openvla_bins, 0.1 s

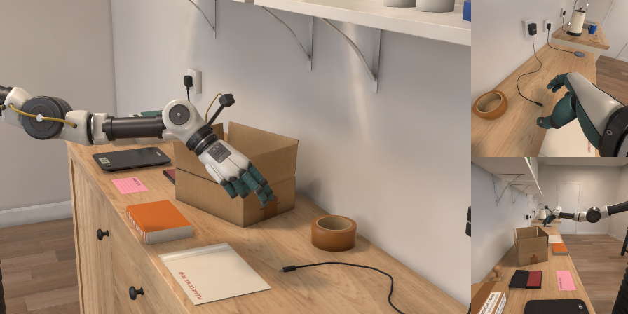R 43 76 1408, 50 75 44, 47 19 -86, 70, tips 15 4 125, 24 89 126, 6 89 125, -10 40 66, -21 39 60. Camera 1517, 0 -95 -31

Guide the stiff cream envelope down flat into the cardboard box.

129 130 129 128 128 128 185 128 128 128 128 128 128 128 128 128 128 128 128 128 128 128
